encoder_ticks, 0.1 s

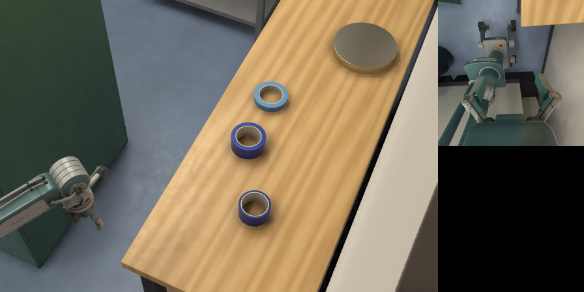R joints 30 -3 87 0 96 -30, 342 -178 251, 0 -1 -100, 0 -100 1, 70. Base. Camera -150 -762 1570, 52 24 -82, 44 -90 1
2387,2013,3034,2048,3144,1708,70,0,0,2048

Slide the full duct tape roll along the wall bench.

2396,2018,3031,2050,3144,1700,70,-2,15,2053
